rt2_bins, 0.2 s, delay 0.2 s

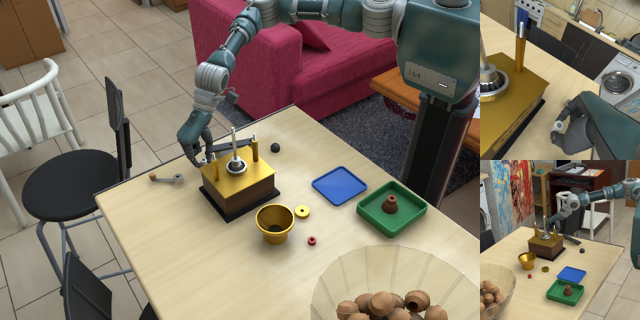R 583 -309 33, 0 24 -97, 100 0 0, 5, tips 16 33 124, 16 60 125, 7 44 65, -10 40 57, -21 40 52. Camera 1013 424 796, -45 -59 -67, -76 65 -7

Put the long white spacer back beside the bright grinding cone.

0 127 138 164 128 128 122 255 128 128 128 128 128 128 128 129 127 127 129 127 128 129 127
